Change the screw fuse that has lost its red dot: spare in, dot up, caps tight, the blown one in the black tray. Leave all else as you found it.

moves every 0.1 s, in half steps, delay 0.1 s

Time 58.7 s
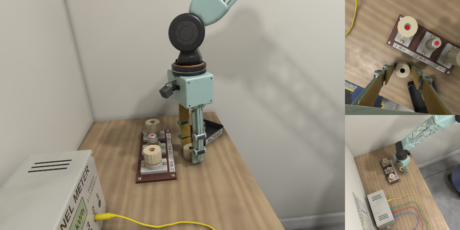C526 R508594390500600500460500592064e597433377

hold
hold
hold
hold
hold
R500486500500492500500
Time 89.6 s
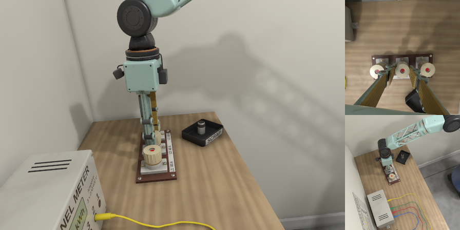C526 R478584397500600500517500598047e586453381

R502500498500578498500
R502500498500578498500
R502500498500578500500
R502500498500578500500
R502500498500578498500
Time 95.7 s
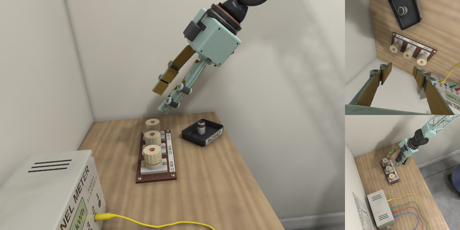C526 R490552395436576510520529406080e624402375

done
